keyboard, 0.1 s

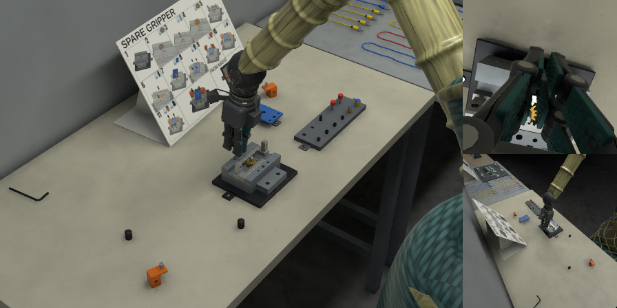R 13 1085 1380, -11 99 9, 61 -1 79, 6. Base. Camera 1164, 0 63 78, 100 0 0

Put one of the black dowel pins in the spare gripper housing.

> f1 x6
